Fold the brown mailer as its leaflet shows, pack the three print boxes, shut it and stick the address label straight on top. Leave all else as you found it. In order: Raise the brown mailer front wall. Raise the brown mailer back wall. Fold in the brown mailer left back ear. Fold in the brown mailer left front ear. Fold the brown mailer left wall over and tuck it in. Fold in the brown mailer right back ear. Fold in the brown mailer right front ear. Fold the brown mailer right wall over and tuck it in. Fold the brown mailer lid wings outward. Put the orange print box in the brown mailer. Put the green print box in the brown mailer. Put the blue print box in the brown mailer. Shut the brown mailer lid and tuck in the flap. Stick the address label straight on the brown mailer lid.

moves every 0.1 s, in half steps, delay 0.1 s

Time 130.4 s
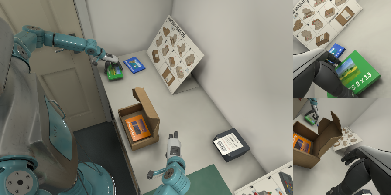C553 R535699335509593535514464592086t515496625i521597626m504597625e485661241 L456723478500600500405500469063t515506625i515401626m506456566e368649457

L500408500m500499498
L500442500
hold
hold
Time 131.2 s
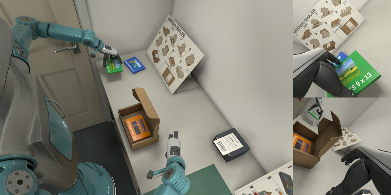C553 R535699335509593535514464592086t515496625i521597626m504597625e485661241 L459708468500600500405500468063t515507624i515401626m506455563e366641459

L535494369500494500500
L533496370500494500500
L531498370500494500500e552576477
L525498368
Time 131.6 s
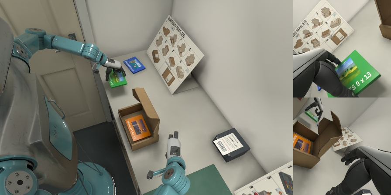C553 R535699335509593535514464592086t515496625i521597626m504597625e485661241 L465707443500600500407500464063t515507624i515401626m506455563e371652456

L517498368500498500500
L513500367
L519502368
L534502372
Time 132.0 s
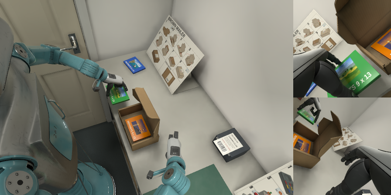C553 R535699335509593535514464592086t515496625i521597626m504597625e485661241 L470707415500600500407500462063t515507624i515401626m506455563e384669448

L548502376
L556502383e599542415
L562502392e594526418
L577504415e588510426
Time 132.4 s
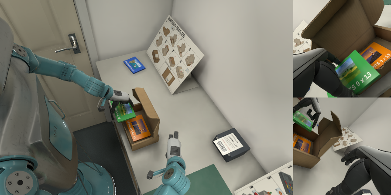C553 R535699335509593535514464592086t515496625i521597626m504597625e485661241 L480708390500600500407500462063t515507624i515401626m506455563e404681431

L587508438e577498436
L574526464e549496455
L550546482
L524566494
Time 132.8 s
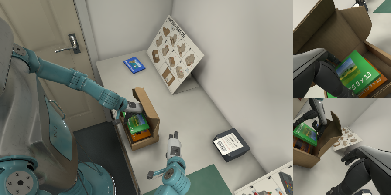C553 R535699335509593535514464592086t515496625i521597626m504597625e485661241 L497713378499600501407499462063t515507624i515401626m506455563e421682416

L506572500
L499564504
L499544504
L499524502t499487502m500500499
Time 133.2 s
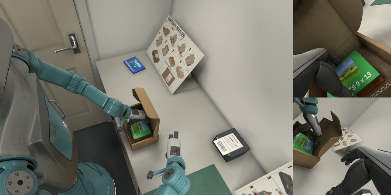C553 R535699335509593535514464592086t515496625i521597626m504597625e485661241 L498725378499600500407500462063t515507624i515401626m506455563e418685414

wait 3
Lt500494501i500506501
L500498500t500501500i500501500
L500496500i500499500
L500486500t500501500i500499500
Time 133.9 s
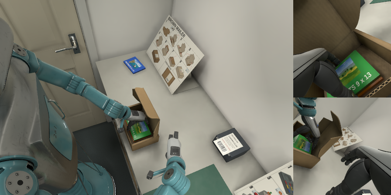C553 R535699335509593535514464592086t515496625i521597626m504597625e485661241 L498727378500600500407500462065t515508624i515401625m506455562e417685414

L498452499t500501500i500499500
L494422498t500502499i500498499e519482513
L481414503t500503499i500496499m500501505e516482519
L466426512i500496499m500502507e500488523
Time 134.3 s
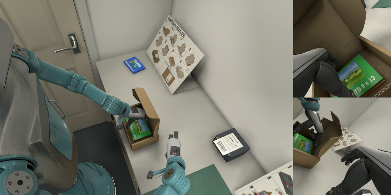C553 R535699335509593535514464592086t515496625i521597626m504597625e485661241 L497718377500600500407500462067t515509624i515399625m506455562e419684415

L440452523500498500500m500501509e472500534
L417478540i500497499m500500506
L416494567500496500500m500499504
L429498589501492498500
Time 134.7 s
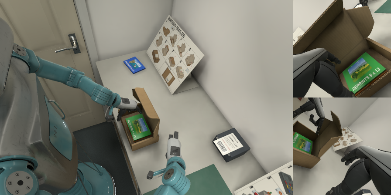C553 R535699335509593535514464592086t515496625i521597626m504597625e485661241 L483706384501600500408501462071t515512623i515395624m506457572e409683426

L439498606502490499500m500500502
L447498614502490499500m500500501e409458579
L466500621503490497500e416446575
L487500625503492497500e429442564
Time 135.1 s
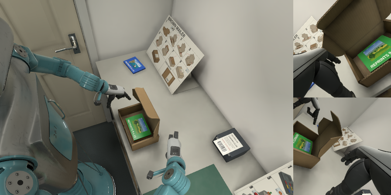C553 R535699335509593535514464592086t515496625i521597626m504597625e485661241 L472706403502600501410502456071t515512623i515394624m506457574e394678438

L508500624503494497500e449444551
L523498624501496496500
L529498626501496496500
L529498626503496497500
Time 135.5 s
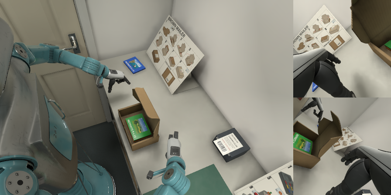C553 R535699335509593535514464592086t515496625i521597626m504597625e485661241 L472706430505600502412505452071t515512623i515394624m506456574e382666449

L529500626503496497500
L529500626503496497500
L529498624503496497500
L527498623503496497500
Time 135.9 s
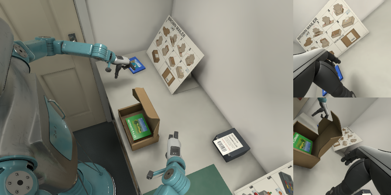C553 R535699335509593535514464592086t515496625i521597626m504597625e485661241 L479706460507600504414508449071t515512623i515394624m506456574e382659454

L527500623503496497500
L527502623503496497500
L526514612501496496500
L522534595503496497500
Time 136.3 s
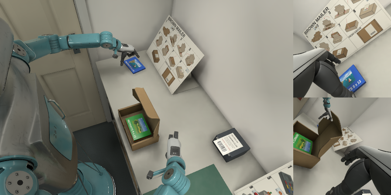C553 R535699335509593535514464592086t515496625i521597626m504597625e485661241 L484705483509599505416510447071t515512623i515394624m506456574e387658455

L515566560
L508586525
L501564504
L501526498
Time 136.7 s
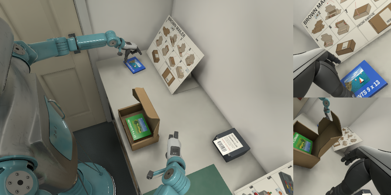C553 R535699335509593535514464592086t515496625i521597626m504597625e485661241 L487719498510599506417512446071t515512623i515394624m506456574e398662451

hold
hold
hold
hold
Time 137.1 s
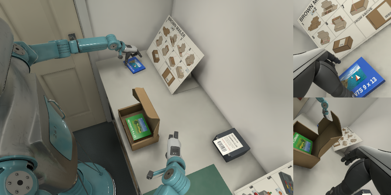C553 R535699335509593535514464592086t515496625i521597626m504597625e485661241 L487720498510599507417512446071t515512623i515394624m506456574e398662451

L500520500
L500540500
L504542501498500501500
L507530504497500505500
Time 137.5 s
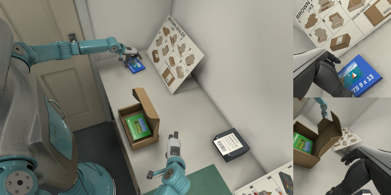C553 R535699335509593535514464592086t515496625i521597626m504597625e485661241 L487727498510599506417511446071t515512623i515394624m506456574e401664449

L509524505493500512500
L509520505489500518500
L506510502493500512500
L502502501
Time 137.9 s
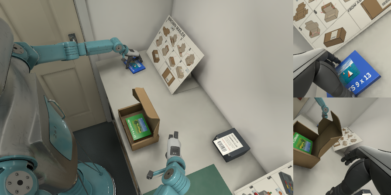C553 R535699335509593535514464592086t515496625i521597626m504597625e485661241 L489730498501600500416501446072t515512623i515394624m506456574e410662447

hold
hold
Lt500493502i500503501
Lt500487502i500508502
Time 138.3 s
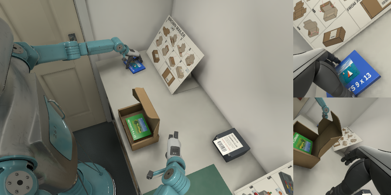C553 R535699335509593535514464592086t515496625i521597626m504597625e485661241 L488731498500600500416500446071t515512623i515394624m506456574e412662446

Lt500485501i500511501
Lt500499500i500509501
Lt500496501i500507502m500500499
Lt500490503i500510503m500500497
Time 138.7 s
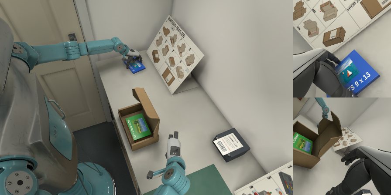C553 R535699335509593535514464592086t515496625i521597626m504597625e485661241 L488731498500600500416500446064t515508624i515400624m506456574e412662446

Lt500485503i500512503
Lm500500497
Li500513502m500500497
L500494500m500500497
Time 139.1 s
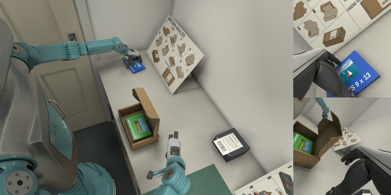C553 R535699335509593535514464592086t515496625i521597626m504597625e485661241 L489730498500600500416500446063t515506625i515401626m506456570e412662446

L500478500m500500497
L500448500
L500420500m500500497e467472531
L500404500
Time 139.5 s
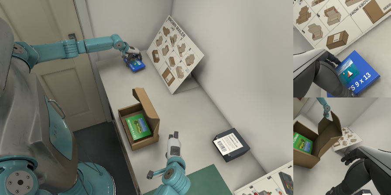C553 R535699335509593535514464592086t515496625i521597626m504597625e485661241 L488721498500600501416500446062t515506625i515401625m506456567e407659450

L500408500m500500497
L500442500
L500478500
Lm500499499
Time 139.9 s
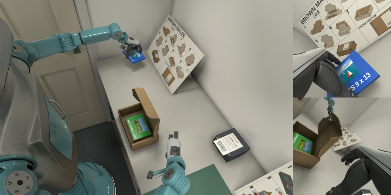C553 R535699335509593535514464592086t515496625i521597626m504597625e485661241 L488708498500600500416500446062t515506625i515401625m506456564e403655453

hold
L498498491
L486498451500504500500
L471498405500508500500
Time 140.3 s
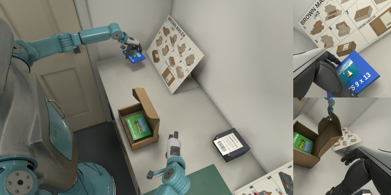C553 R535699335509593535514464592086t515496625i521597626m504597625e485661241 L488708497500600500416500446063t515506625i515401625m506455563e403655453

L461498382500510500500
L460496378498510499500
L462498378498510501500
L464498379499510502500
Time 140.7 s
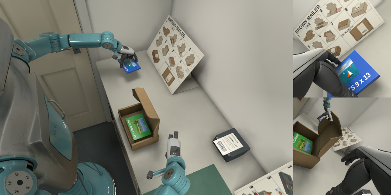C553 R535699335509593535514464592086t515496625i521597626m504597625e485661241 L481707472501600501412501452063t515506625i515401625m506455563e388656455

L462498378499510502500
L462498378498510501500
L464498379498508501500
L467500377498508499500
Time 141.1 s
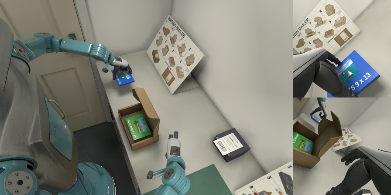C553 R535699335509593535514464592086t515496625i521597626m504597625e485661241 L473707447500600500409500458063t515506625i515401625m506455563e380657455

L473500375500506500500e510530484
L481500377499504502500
L500500376
L517504376
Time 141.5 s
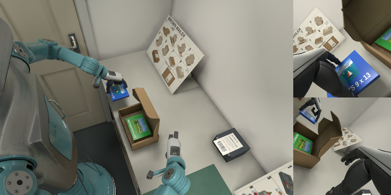C553 R535699335509593535514464592086t515496625i521597626m504597625e485661241 L468707420500600500408500461063t515506625i515401625m506455563e382663451

L534502381
L547500384
L554500390
L558502398e589528422
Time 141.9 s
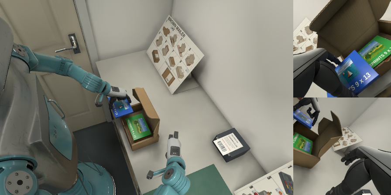C553 R535699335509593535514464592086t515496625i521597626m504597625e485661241 L476708395500600500408500461063t515506625i515401625m506455563e400678437

L569504419e582510433
L580506441e574500441
L574520462e552498454
L558536478e529500468
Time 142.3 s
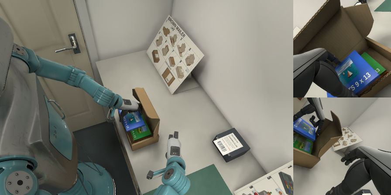C553 R535699335509593535514464592086t515496625i521597626m504597625e485661241 L492709379499600500408500462063t515506625i515401625m506455563e418681421

L532552490499502498500e502506484
L511564499e486512492
L499558502e482514497
L499540504
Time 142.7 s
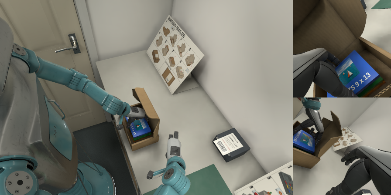C553 R535699335509593535514464592086t515496625i521597626m504597625e485661241 L498721377500600500407500462063t515506625i515401625m506455563e421682416

L499520502
hold
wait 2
Lt500493501i501506501
Lt500501500i500501500
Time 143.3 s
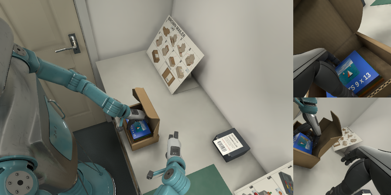C553 R535699335509593535514464592086t515496625i521597626m504597625e485661241 L498724378500600500407500462063t515507624i515401625m506455563e419684416

Li500499500
Lt500501500i499499500
Lt500501500i500498500
Lt500501500i500498500
L500500500t500503499i500496499m500501504
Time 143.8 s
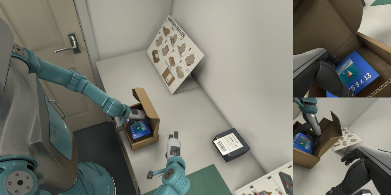C553 R535699335509593535514464592086t515496625i521597626m504597625e485661241 L498724378500600500407500462069t515510624i515397625m506455563e419684416

Lm500501507
Lm500501507
Lt501501500m500500506
Li501500500m500500504
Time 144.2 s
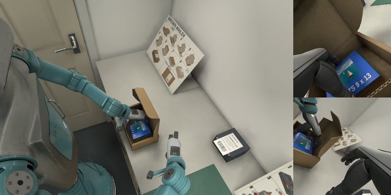C553 R535699335509593535514464592086t515496625i521597626m504597625e485661241 L498724378500600500407500462072t515512623i515394624m506457571e419684416

Lm500500503
L500498500
L500494500
L498472499
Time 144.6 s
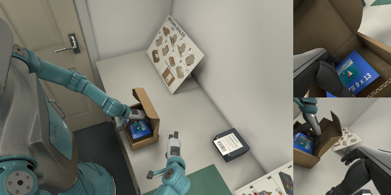C553 R535699335509593535514464592086t515496625i521597626m504597625e485661241 L498724378500600500407500462072t515512623i516395624m506457574e419684416

L498436499
L485422502
L464430511
L439454525
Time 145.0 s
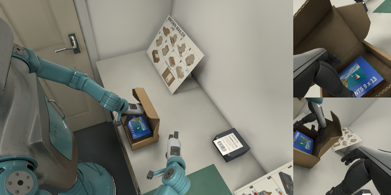C553 R535699335509593535514464592086t515496625i521597626m504597625e485661241 L495711378500600500407500462071t515512623i516395624m506457574e421682417

L421476539502502501500e448496554
L418490559502508499500
L430496585501518496500
L440500602502524494500
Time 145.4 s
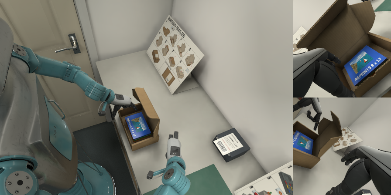C553 R535699335509593535514464592086t515496625i521597626m504597625e485661241 L480706388502600501406502466071t515512623i516395624m506457574e410681428

L444500607502526494500
L451498605501522496500
L460496603501516496500e404404572
L473496580
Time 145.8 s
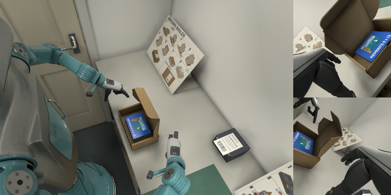C553 R535699335509593535514464592086t515496625i521597626m504597625e485661241 L469706410506600501402506483071t515512623i516395624m506457574e386668448

L487498540500502500500
hold
hold
hold
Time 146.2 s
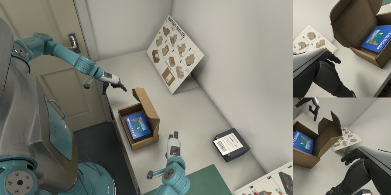C553 R535699335509593535514464592086t515496625i521597626m504597625e485661241 L466705418507600501401507485071t515512623i516395624m506457574e377658454

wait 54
Lm500500501
Li501500500m500499510
Li503500500m499492529
Li505500500m498465546
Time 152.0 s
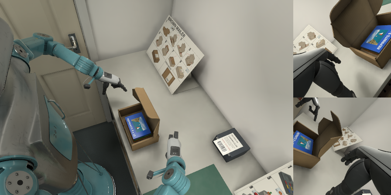C553 R535699335509593535514464592086t515496625i521597626m504597625e485661241 L466705418507600501401507485071t515512623i516395624m506457577e377658454

Lm499446538
Lm499452519
Lm499471504
Lm500486500
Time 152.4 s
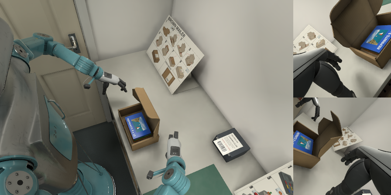C553 R535699335509593535514464592086t515496625i521597626m504597625e485661241 L466705418507600501401507485096t515512623i521395624m504404626e377658454

hold
Le503492505
Le509476513
Le512466518
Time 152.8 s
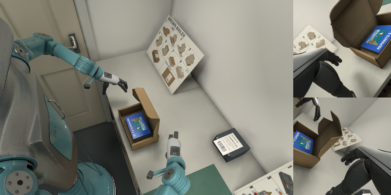C553 R535699335509593535514464592086t515496625i521597626m504597625e485661241 L466705418507600501401507485096t515512623i521395624m504394625e377657455

Le512464518
Le512464516
Le513466514
Le513468512
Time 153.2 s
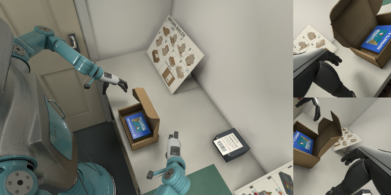C553 R535699335509593535514464592086t515496625i521597626m504597625e485661241 L466705418507600501401507485096t515512623i521395624m504394625e381648459

Le516470510
Le516468510
L500500500500502500500e514470508
R498496501504500501500t500503500i500497500m500496500 L504494499500506494500t500496501i500509502m500504500e504472507
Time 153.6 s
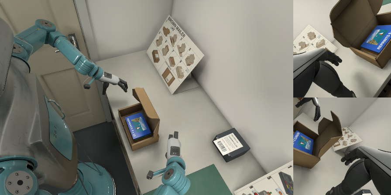C553 R535699335509593535514464592086t515496625i521597626m504597625e485661241 L466705418507600501401507485096t515512623i521395624m504394625e383643460

R491488504516498502500t500509500i500492500m500490500 L515480500497524481500t500491502i500515502m500509500
R484478504526496503500t500511500i500490500m500488500 L525468500496540468500t500487501i500515501m500512500
R484474504532494504500t500510499i500490499m500488500 L528462503496546462500t500487500i500511500m500512500
R484474504534494505500t500509500i500491500m500495500 L528462505494546461500t499490500i500510500m500512500
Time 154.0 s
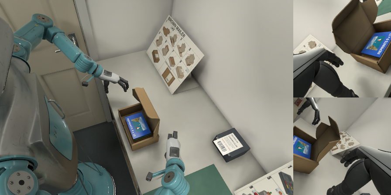C553 R533696336507589545513455588070t516504625i521590626m504588625e483663239 L469702418519598498402519501083t516504625i521409626m504403625e380638462

R484478506532496504500t500503500i500496500m500496500 L530462506491546463500t499489500i500504500m500512500
R484478506532496504500m500499500 L530464506486542461500t500495500i500504500m500505500
R484478504532494504500t500507500i500495500m500496500 L531466508477536461500t500497500i500503500m500505500
R484478504532494504500t499502500i500499500m500499500 L530470510472532466500t500497500
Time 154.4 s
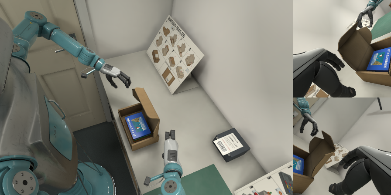C553 R529690338502576565512436576056t516511625i521582626m504582625e477669240 L477693418543588482416547529059t515491625i521417626m505416625e375635462

R484478504531496506500t500505500i500496500m500498500 L532472513469530467500t500497500i500502500m500502500
R484480506533496507500t500498500i500501500m500501500 L532474513466528466500t500501500i501500500
R482482512532496504500 L532474513465526468500t500499500i500501500m500501500
R482486522528496503500 L536478505467524470500t500491499i500506499m500504499
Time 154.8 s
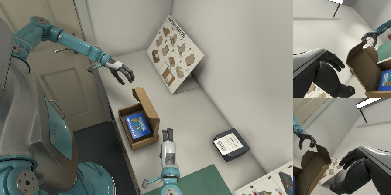C553 R526685339497559581512420559049t515515625i521579626m504580625e471677244 L484687420556569453439572532054t515489625i521420626m505419625e380642460

R482492535520496503500e489524532 L542486482472520474500t500498500i500499500m499500500
R482500543512498501500e496516530 L541496461480514480500i500498500
R482502545 L531500452490508491500m500498500
R478502542502500501500 L519502453497502497500
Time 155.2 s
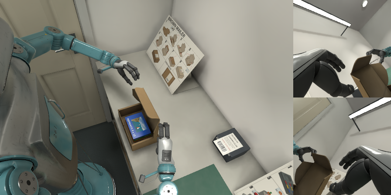C553 R522683346494545589513412546053t515513625i521580626m504581625e468683250 L492683417558546433458588524051t515486624i521420625m504420625e393652457

R475502541 L510502455
R475506539 L507504456
R477506539 L510506455
R480506536497498497500 L511506459504502501500
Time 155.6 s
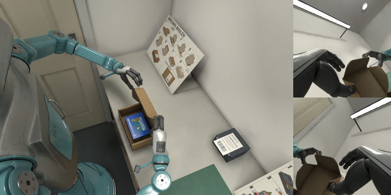C553 R516683356494545589513412545053t515512625i521580626m504581625e466686256 L495683406558544432459588523053t515487625i521419625m504419625e396656454

R483504524488490491500 L504504470515510500500
R484502512482484483500 L497502481525516500500
R486502507478480480500e543468487 L496502484531520502500
R484504504478480480500e542466490 L493504486531520500500
